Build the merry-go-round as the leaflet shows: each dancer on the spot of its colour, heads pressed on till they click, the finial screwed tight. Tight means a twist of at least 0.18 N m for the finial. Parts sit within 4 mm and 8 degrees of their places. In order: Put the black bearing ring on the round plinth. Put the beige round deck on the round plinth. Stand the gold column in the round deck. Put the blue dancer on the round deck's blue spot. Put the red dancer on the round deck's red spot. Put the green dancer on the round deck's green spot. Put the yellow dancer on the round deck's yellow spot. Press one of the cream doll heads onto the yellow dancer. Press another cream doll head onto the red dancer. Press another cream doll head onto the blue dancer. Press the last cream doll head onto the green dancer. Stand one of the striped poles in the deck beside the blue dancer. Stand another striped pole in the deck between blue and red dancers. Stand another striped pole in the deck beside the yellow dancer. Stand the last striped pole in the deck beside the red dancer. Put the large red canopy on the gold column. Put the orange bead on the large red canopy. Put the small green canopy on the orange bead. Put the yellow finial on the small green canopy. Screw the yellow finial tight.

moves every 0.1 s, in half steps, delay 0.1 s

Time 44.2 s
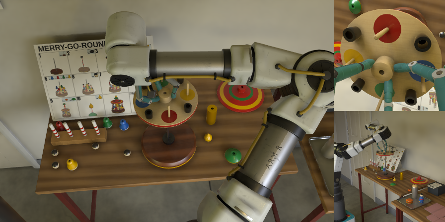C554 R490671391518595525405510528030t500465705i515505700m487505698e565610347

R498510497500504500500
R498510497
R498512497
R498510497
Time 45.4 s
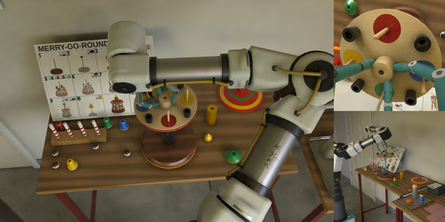C554 R490676391518595525405510530030t500464705i515505699m487505698e565612348

hold
hold
hold
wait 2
R499498498
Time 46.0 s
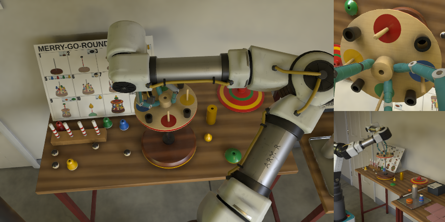C554 R490676391518595525405510530030t500464705i515505699m487505698e565612348

R499502498
R499504498
R499506498
hold
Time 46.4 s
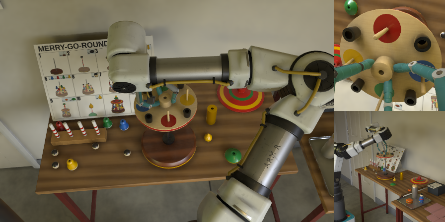C554 R490676391518595525405510530030t500464705i515505699m487505698e565612348

R499496498
hold
hold
hold
hold
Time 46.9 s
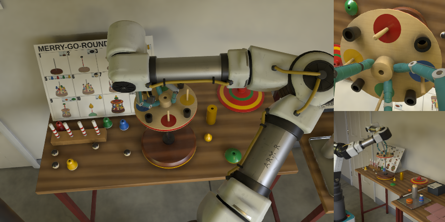C554 R490676391518595525405510530030t500464705i515505699m487505698e565612348

hold
R498496497
R498494497
hold
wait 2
